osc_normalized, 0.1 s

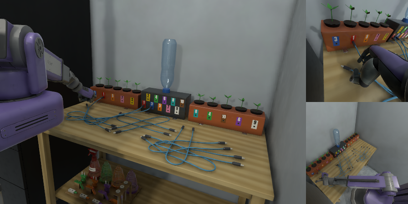R 691 274 39, 29 32 -90, 70 -71 -3, 8, tips 17 29 104, 18 67 105, 6 36 86, -9 32 78, -18 32 70. Base. Camera -312 -573 444, 89 35 -30, 38 -92 5

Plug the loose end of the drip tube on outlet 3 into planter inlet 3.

[0.032, 0.029, -0.054, 0.006, 0.001, 0.007, 0.84, 0.000, 0.000, 0.000, 0.000, 0.000, 0.000, 0.000, 0.000, 0.000, 0.000, 0.000, 0.000, 0.000, 0.000, 0.000, 0.000, 0.000, 0.000]
